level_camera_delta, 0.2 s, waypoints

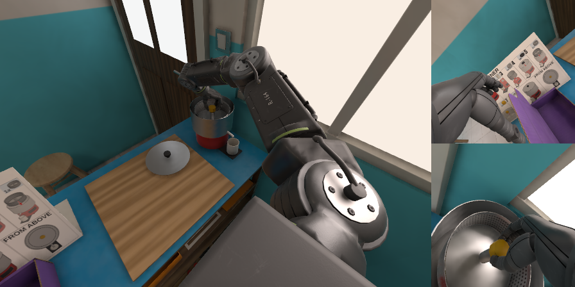R -16 465 657, 0 100 -1, 85 0 52, 26, tips 14 20 104, 18 59 105, 3 58 105, -11 53 102, -23 55 92. L -526 302 -63, 0 100 0, 73 0 -68, 81, tips 13 10 103, 18 -89 104, 3 -90 105, -11 -90 102, -24 -88 86. Base. Head -47 47. Camera 665, 0 73 68, 100 0 0

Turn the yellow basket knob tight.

R500498499500505500485t499512497i499490498m500494498r500500500l500500500 L501499500500500500500 B500500500
